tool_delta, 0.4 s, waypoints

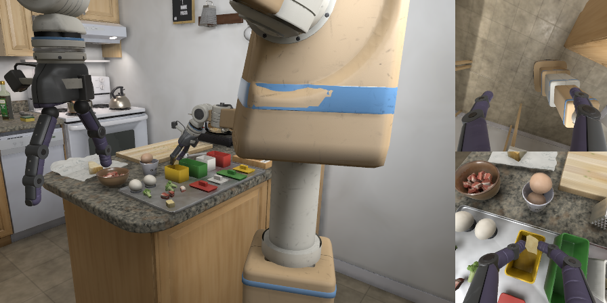R -202 388 1262, -50 84 21, 40 0 92, 16, tips 0 -16 146, 0 17 146. L -209 154 437, 0 100 0, 23 0 97, 126, tips 0 75 146, 0 -74 147. Base. Camera 1376, 0 27 96, 100 -1 0

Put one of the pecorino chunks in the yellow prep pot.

R499498499500500500485t500509497i500486495 L500500500500500500500 B500500500
